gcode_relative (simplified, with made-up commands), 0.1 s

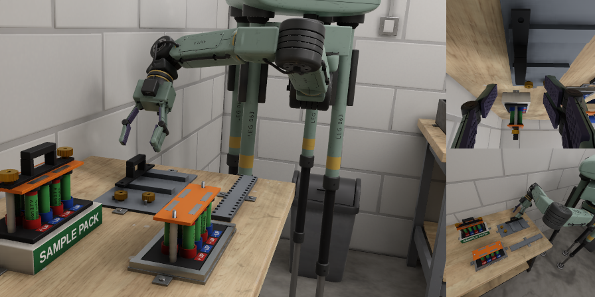R 439 -456 898, 62 -26 -74, 38 92 0, 66. Base. Camera 1518 -432 1165, -96 15 -25, 14 99 6

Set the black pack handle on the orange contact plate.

G91 G1 X0.0 Y0.0 Z-1.0 A0.0 B0.0 C-0.2 S32.1
